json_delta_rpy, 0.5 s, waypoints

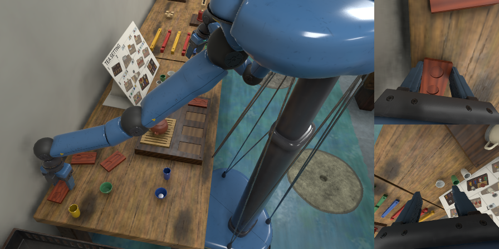R 516 -160 228, 30 5 -95, -1 100 5, 64. L 415 658 17, 0 0 -100, -86 -52 0, 55. Base. Camera -265 762 985, 44 -52 -73, -71 -70 8

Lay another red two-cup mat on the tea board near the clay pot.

{"right": {"rotation": {"roll": -0.4, "pitch": 0.3, "yaw": 0.0}}, "left": {"position": {"x": -12.4, "y": -39.8, "z": 51.8}, "rotation": {"roll": 0.0, "pitch": 0.0, "yaw": -0.7}, "grip": 0.51}, "base": {"forward": -0.2, "left": -0.2, "turn_left": 0.0}}
